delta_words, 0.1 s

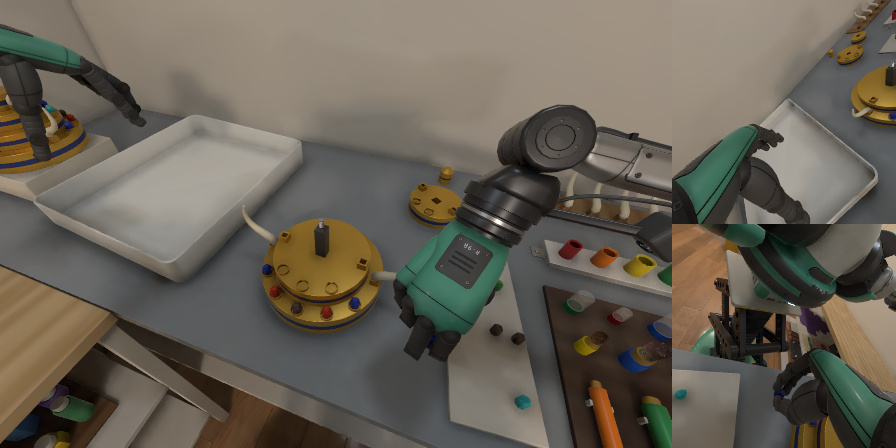R 115 313 126, 1 100 -1, -69 0 -72, 4, tips 15 36 124, 24 54 125, 7 57 125, -10 41 58, -21 40 52. L -326 184 347, 0 100 0, -57 0 -82, 96, tips 15 12 123, 21 -106 124, 4 -106 125, -13 -107 122, -28 -104 102. Base. Head -3 31. Camera 406, 1 71 70, 100 -1 0

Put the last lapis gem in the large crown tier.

R left 48 up 12 away 25 tipaway 0 close 4t501510497i498494498m500494497r500501499l500500500 L right 0 B500500500
